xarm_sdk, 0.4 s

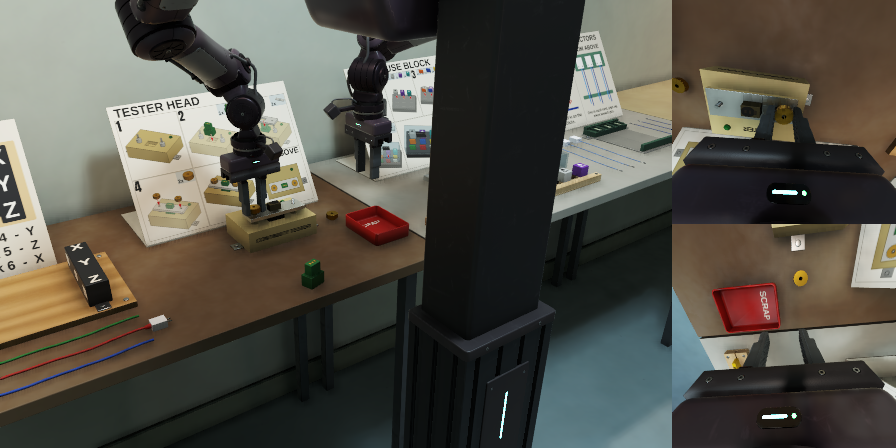R 444 -214 117, 0 0 -100, 100 -1 0, 42. L 481 48 80, 0 0 -100, -5 100 0, 25. Base. Camera -576 530 602, 75 -49 -44, -55 -84 -1
right.set_servo_cartesian([444.2, -214.4, 116.9, -179.9, 0.1, 89.5])
right.set_gripper_position(327)
left.set_servo_cartesian([481.1, 47.9, 79.9, -179.9, -0.2, -177.3])
left.set_gripper_position(190)
base.move(0.0, 0.0, 0.0)

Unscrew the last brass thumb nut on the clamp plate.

right.set_servo_cartesian([444.4, -214.3, 116.8, -179.9, 0.1, 89.5])
left.set_servo_cartesian([481.0, 48.3, 80.0, -180.1, -0.2, -126.3])
left.set_gripper_position(112)
base.move(0.0, 0.1, 0.0)
